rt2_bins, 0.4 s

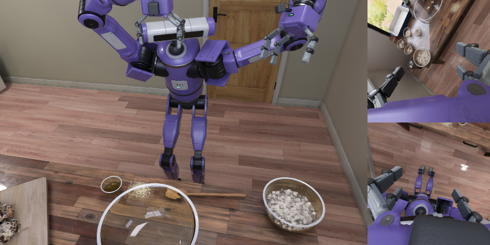R 412 8 1373, 0 0 -100, 0 -100 0, 128. L 471 428 1349, 57 -23 -79, -70 -64 -32, 128. Camera 1275 243 1693, -78 -15 -60, -16 99 -3

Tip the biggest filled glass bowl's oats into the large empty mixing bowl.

0 128 128 128 128 128 128 0 166 119 80 135 141 151 52
